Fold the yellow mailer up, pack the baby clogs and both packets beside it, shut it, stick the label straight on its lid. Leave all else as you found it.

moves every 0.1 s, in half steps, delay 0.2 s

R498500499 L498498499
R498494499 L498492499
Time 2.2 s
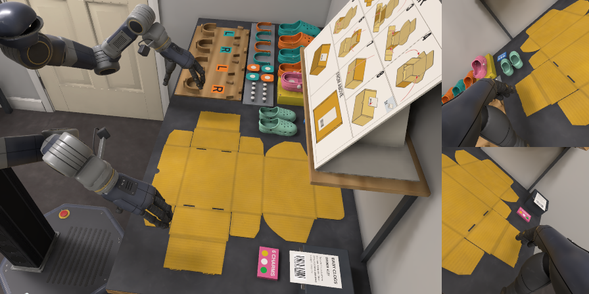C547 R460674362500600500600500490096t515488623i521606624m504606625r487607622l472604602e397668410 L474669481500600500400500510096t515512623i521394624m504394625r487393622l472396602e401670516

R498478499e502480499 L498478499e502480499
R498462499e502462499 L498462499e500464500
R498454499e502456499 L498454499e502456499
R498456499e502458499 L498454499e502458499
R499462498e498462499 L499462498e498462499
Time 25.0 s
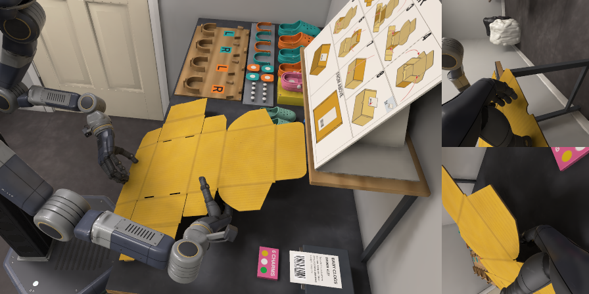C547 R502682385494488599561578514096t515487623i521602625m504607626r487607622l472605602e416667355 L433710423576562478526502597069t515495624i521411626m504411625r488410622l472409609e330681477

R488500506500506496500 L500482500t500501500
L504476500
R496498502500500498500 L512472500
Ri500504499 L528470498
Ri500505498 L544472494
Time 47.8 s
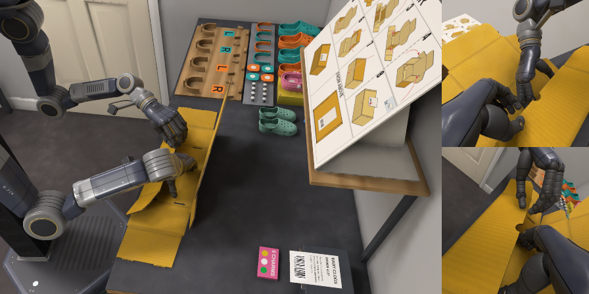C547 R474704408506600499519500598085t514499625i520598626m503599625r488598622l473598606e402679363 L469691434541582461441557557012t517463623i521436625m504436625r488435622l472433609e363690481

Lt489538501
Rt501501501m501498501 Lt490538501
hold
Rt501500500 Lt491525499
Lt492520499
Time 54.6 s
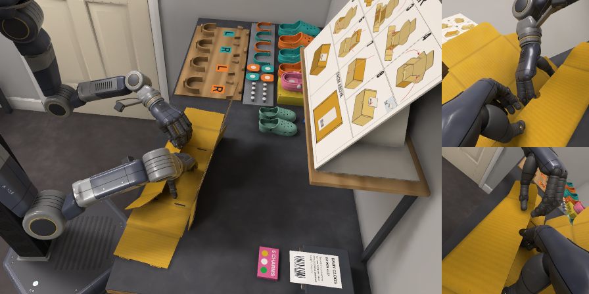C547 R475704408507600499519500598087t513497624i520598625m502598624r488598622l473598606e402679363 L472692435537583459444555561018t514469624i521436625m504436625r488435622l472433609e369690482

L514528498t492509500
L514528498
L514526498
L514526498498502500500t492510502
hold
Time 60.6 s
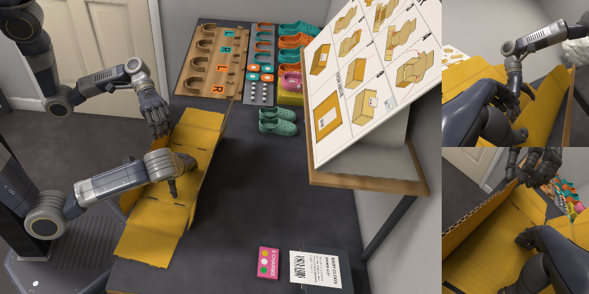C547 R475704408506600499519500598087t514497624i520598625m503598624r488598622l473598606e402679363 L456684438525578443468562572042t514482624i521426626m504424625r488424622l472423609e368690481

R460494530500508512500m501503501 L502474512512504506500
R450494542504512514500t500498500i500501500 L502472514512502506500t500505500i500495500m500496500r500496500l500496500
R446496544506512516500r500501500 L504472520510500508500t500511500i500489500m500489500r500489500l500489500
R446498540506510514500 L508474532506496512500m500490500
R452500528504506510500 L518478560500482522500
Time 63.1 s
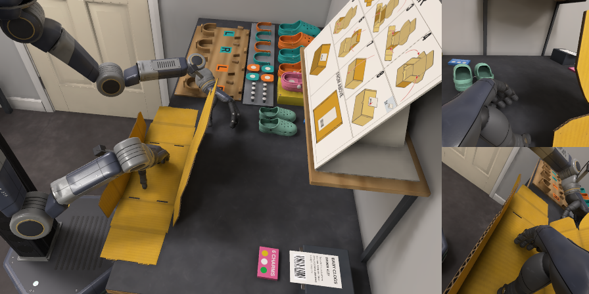C547 R452702415497600499517501598085t515498625i521597626m504597626r488598622l473598605e388686366 L506700467494566425404517522061t515491624i521415626m504415625r488414622l473412609e410674492

R498500498500498498500 L496496500
R516498488498498494500
R540498476496498490500
R546498474496500490500 L498498498
R534498480498500494500 L498498498
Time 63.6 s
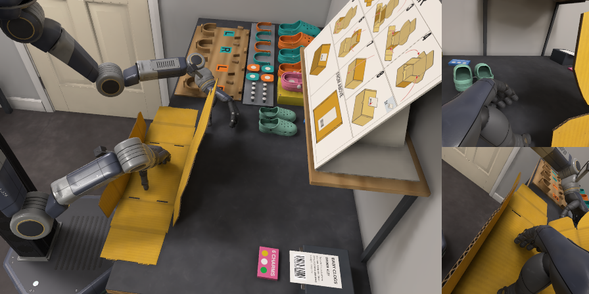C547 R455702413501600498516502599086t515496624i521597626m504597626r488598622l473598605e389686366 L506699467494566425404517522061t515491624i521415626m504415625r488414622l473412609e410674492

R516498490
R504500496500500498500
hold
hold
R498498500
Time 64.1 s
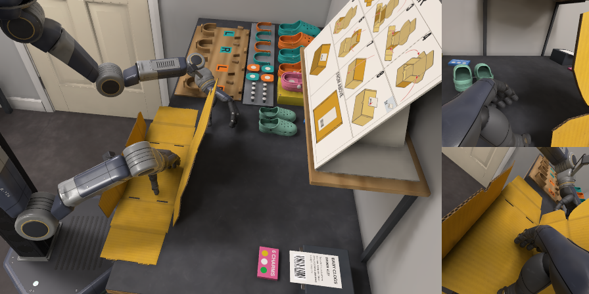C547 R461702410505600497516502599086t515496624i521597626m504597626r488598622l473598605e393684365 L506699467494566425404517522061t515491624i521415626m504415625r488414622l473412609e410674492

hold
hold
R498498498 L496496498
hold
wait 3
R502500502500498500500 L500498504500498500500 B498501498
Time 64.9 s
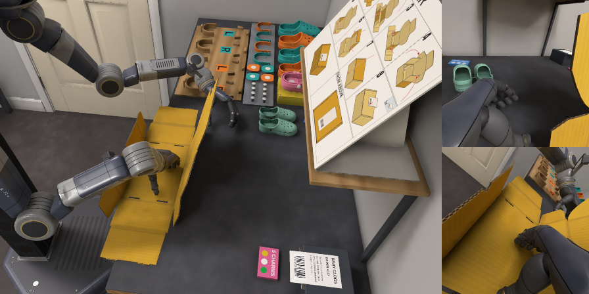C547 R461702409505600497516502599086t515496624i521597626m504597626r488598622l473598605e393684364 L506699466494566425404517522061t515491624i521415626m504415625r488414622l473412609e410674492

R508500504 L504498508 B496502495
R512498506500496500500 L506498512500496498500 B493504492
R516498508500496500500 L508498516500494498500 B491505489
R522498512500494498500 L510498520500494500500 B490506487
R524498513500494498500 L513496522500494500500 B489507485
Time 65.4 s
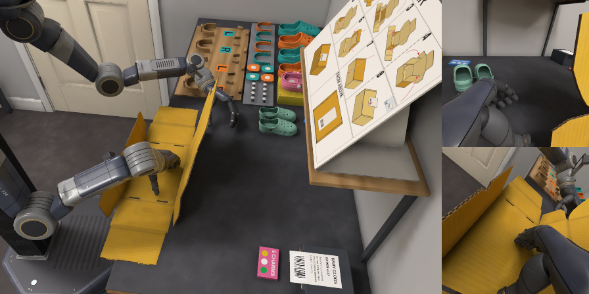C547 R461702409504600497516503599086t515496624i521597626m504597626r488598622l473598605e393683365 L506699467495566425404518522061t515491624i521415626m504415625r488414622l473412609e410674492

R526498511500494500500 L513498522500494500500 B488507485
R527498511500494500500 L513500521500494500500 B487507484
R527498510500494500500 L513498519500494500500 B487507485
R525500510500494500500 L511496519500494500500 B488507485
R521500510502494498500 L509498517500494500500 B490506487
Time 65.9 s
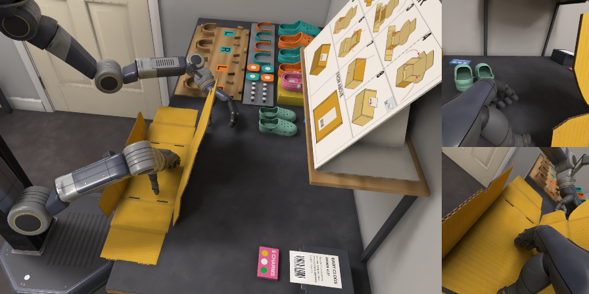C547 R461702410505600496516503599086t515496624i521597626m504597626r488598622l473598605e391679366 L506699467495566425404517522061t515491624i521415626m504415625r488414622l473412609e409672494

R519498508502496498500 L509500515 B492505489
R515498505500498500500 L507500509500496500500 B493504492
R508500503500498500500 L503498506 B495503495
hold
hold
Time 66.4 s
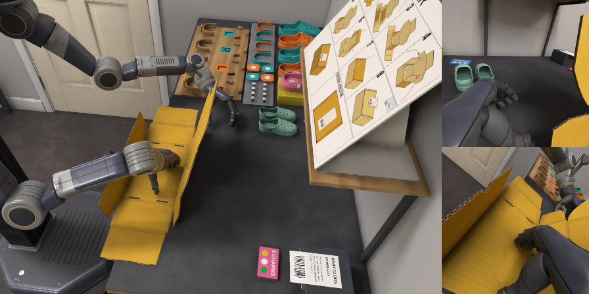C547 R461702410505600497516503599086t515496624i521597626m504597626r488598622l473598605e389675367 L506699467495566425404517521061t515491624i521415626m504415625r488414622l473412609e409670496

L500498498
hold
hold
hold
R498502498 L495500491
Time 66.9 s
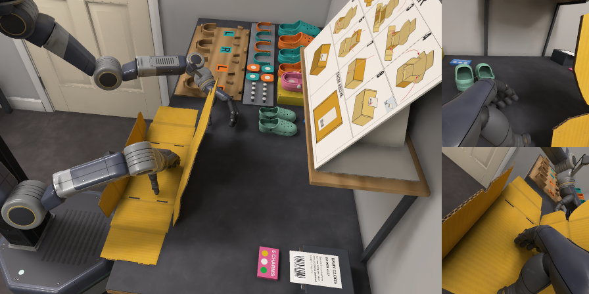C547 R461702410505600497516502599086t515496624i521597626m504597626r488598622l473598605e388675367 L506699467495566425404517522061t515491624i521415626m504415625r488414622l473412609e408670496

R500508496 L491500479500502500500
R499514492500502500500 L486502463500504500500
R499516490 L478502454500506500500
R499520490498502500500m499499500 L469502463500506500500
R499522492m499497501 L463498478500508500500
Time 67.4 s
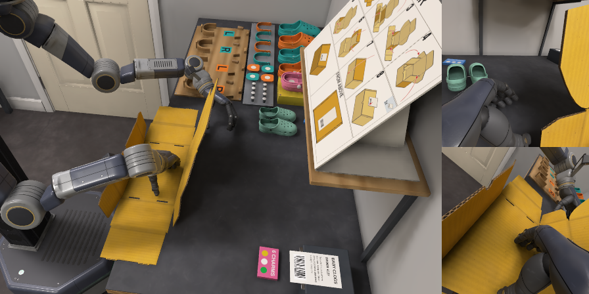C547 R461703410506600498516501599087t515496624i521598626m505599625r488598622l473598605e388675367 L503699462493566425404517523061t515491624i521415626m504415625r488414622l473412609e407671494

R499522494496502502500i500498500 L457494491500508500500
R501522494m498495501 L451490498498510500500
Ri500497500m498495501 L447486494494512503500
Rm498494502 L450484486489514507500t500494500i500504500m500504500r500504500l500505500
Ri500497501 L459486477486518514500t500493500m500505500r500505500l500506500
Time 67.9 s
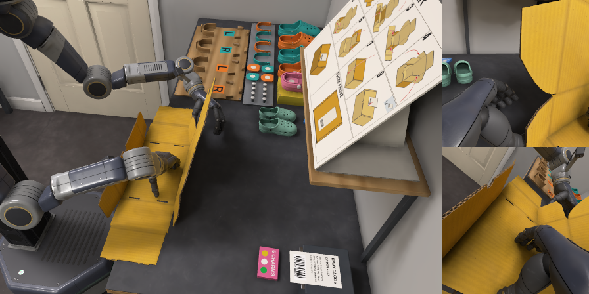C547 R461704409506600499516500599089t515496624i521599625m505600624r488598622l473598605e387676367 L492698458487565425407518531061t515491624i521415626m504415625r488414622l473412609e400677492

Rm497493502 L466486470482518520500t501494500i500504500m500505500r500505500l500505500
Rt500501501i500497501 L476488467479514527500t502496500i500505500m500505500r500505500l500505500
Ri500497501m497492502 L486490467479508531500t502497500i500505500m500505500r500505500l500506500
L492490469482502532500t502497501i500505500m500505500r500505500l500505500
Ri500497501 L492492471483498530500t502497501i500506500m500505500r500505500l500505500
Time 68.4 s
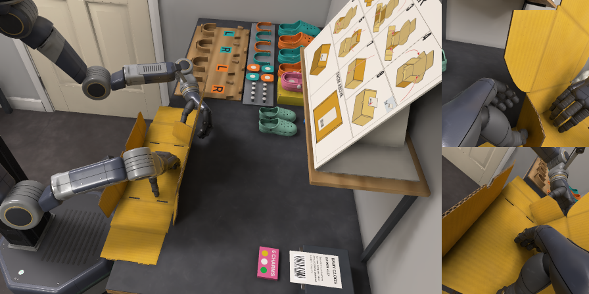C547 R461704409506600499516500599088t516496625i521598625m504599625r488598622l473598605e387676367 L481694451467548419409507541047t513483624i521421626m504421625r488421622l473420609e399677492

L495492476486494522500t502496500i500506500m500505500r500505500l500505500
Rt499501500i499497500 L498496480490492515500t502495500i500501500m500505500r500505500l500505500
L498498480493490511500t501494500m500505500r500505500l500505500
L498498480495488509500m500505500r500505500l500505500
Rt499502499m499493502 L500498480496488504500t501499500i500502500m500501500r500505500l500503500
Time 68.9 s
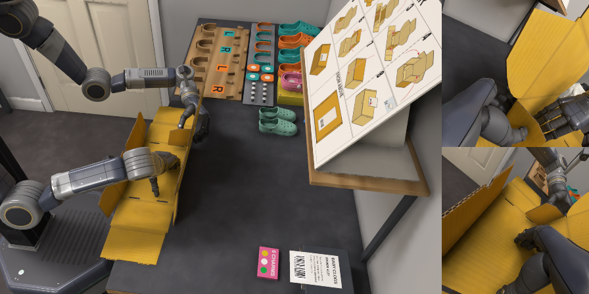C547 R461704409506600500516499599087t516496625i521597626m503598625r488598622l473598605e387676367 L480691445462529412408493538036t514479625i521426626m504429625r488429622l473429609e400677489

L500500482496490502500t502493498i500506499m500501499
L500502484498490502500
Rt498502500 L500502484498490500500t502493498i500505499m500503499r500502500l500502500
L500502486500490498500t501495499i500504499
Rt498502501m500492502 L501502488500492498500t501496500i500504500
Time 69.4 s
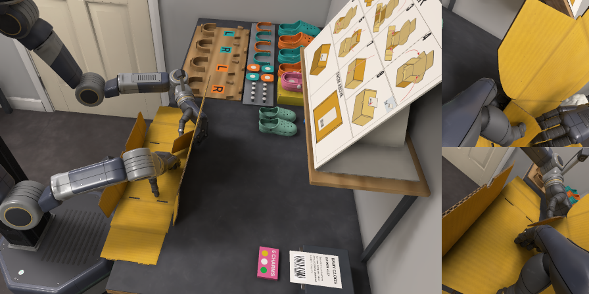C547 R461704409506600500516499599087t516496624i521596625m504598625r488598622l473598605e387676367 L480691440470525408405490529027t514473623i521430625m504432625r488434622l473432609e395681487

Rt498503501 L501502490500494500500t500496500i500504500
L503504492498494502500t500495499i500504499m500502500r500501500l500501500
Ri501500500 L503504494498496504500t500498500i500503499r500502500l500502500
L503504494500496504500
Rm499491501 L504502496500496504500m500501500r500502500
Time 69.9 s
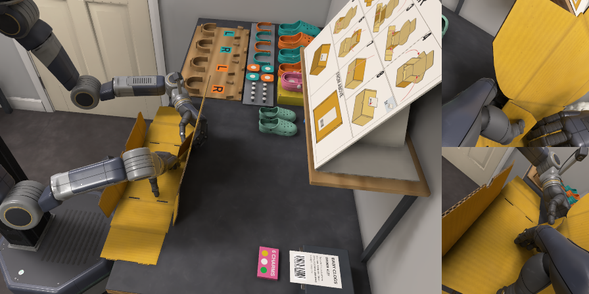C547 R462704409506600500517499599086t516496624i521596626m504598625r488598622l473598605e387676367 L481692438476524406403491522017t515467623i521435624m504435624r488436622l472435609e391682485

L502502496500496504500t501498499l500501500
L502502496t501497499m500501500
Rt497503500i500501500 L502502496500498500500i500501500r500501500l500501500
Li500502500
Rm499490502 Lt500499500
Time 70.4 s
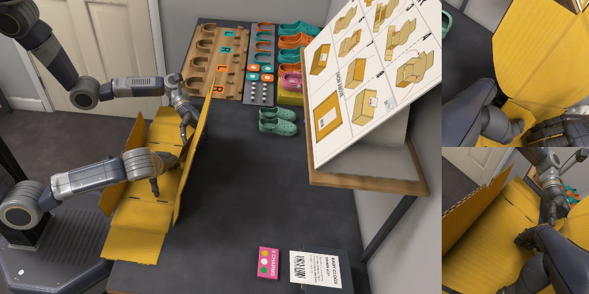C547 R462704409506600500517499599086t516496624i521596625m504598625r488598622l473598605e387676367 L481692437478524405403488519015t515466622i521435624m504437624r488439622l472437609e390683485

Rt497503501i500502500m499490501
Lm500501500
Li500502500l500501500
Lr500501500
R497522492494502503500 Lt500498500
Rm499490502 Lm500501500
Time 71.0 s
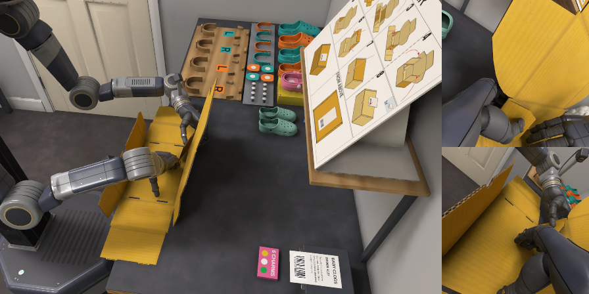C547 R462704409506600499517499599087t515496625i521598626m504598625r488598622l473598605e387676367 L482692437479523405403488519014t515466623i521436625m504438624r488439622l472437609e390683485

Ri500499500 L500502496i500502500
L502502496i500503500r500501500l500501500
Lt499498500
Rt499503500m500489501 Li500503499m500501500l500501500
Lr500501500l500501500
